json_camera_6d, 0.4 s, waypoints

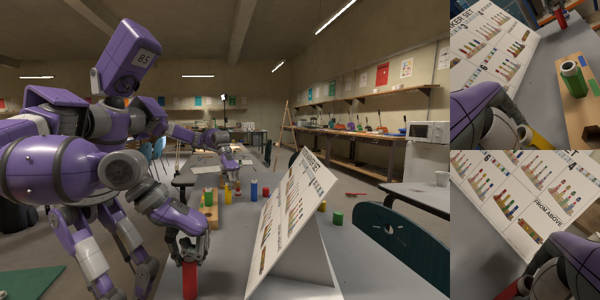R -71 221 404, 1 99 15, 100 -2 5, 12, tips 15 28 124, 15 65 125, 6 44 72, -10 40 63. L 15 153 856, 1 99 15, -44 -13 89, 12, tips 15 -27 124, 16 -65 125, 6 -43 71, -10 -40 63. Base. Camera 1181, -1 -99 -15
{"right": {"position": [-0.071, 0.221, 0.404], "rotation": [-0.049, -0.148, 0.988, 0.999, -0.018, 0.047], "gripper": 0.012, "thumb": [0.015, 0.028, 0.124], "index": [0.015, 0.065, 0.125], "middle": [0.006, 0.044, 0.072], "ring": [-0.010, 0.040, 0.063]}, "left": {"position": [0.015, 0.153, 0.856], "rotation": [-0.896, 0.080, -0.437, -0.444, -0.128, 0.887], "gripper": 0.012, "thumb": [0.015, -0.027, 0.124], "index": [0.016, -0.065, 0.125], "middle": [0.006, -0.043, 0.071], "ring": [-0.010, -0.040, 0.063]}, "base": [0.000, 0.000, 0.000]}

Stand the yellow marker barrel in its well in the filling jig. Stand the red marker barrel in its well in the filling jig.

{"right": {"position": [-0.079, 0.169, 0.438], "rotation": [-0.130, -0.146, 0.981, 0.991, -0.031, 0.126], "gripper": 0.000, "thumb": [0.016, 0.044, 0.119], "index": [0.017, 0.048, 0.119], "middle": [0.006, 0.044, 0.067], "ring": [-0.010, 0.041, 0.058]}, "left": {"position": [-0.021, 0.090, 0.856], "rotation": [-0.896, 0.080, -0.437, -0.444, -0.128, 0.887], "gripper": 0.000, "thumb": [0.017, -0.045, 0.120], "index": [0.018, -0.049, 0.120], "middle": [0.006, -0.043, 0.067], "ring": [-0.010, -0.041, 0.059]}, "base": [0.000, 0.000, 0.000]}
